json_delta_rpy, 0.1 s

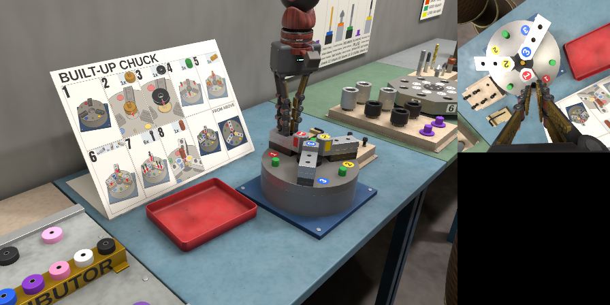R 519 239 151, 0 0 -100, 26 97 0, 12. Camera -93 780 507, 75 -47 -47, -53 -85 1

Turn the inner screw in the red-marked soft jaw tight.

{"arm": {"position": {"x": -0.8, "y": 0.6, "z": 0.0}, "rotation": {"roll": 0.0, "pitch": 0.1, "yaw": -3.0}, "grip": 0.13}}
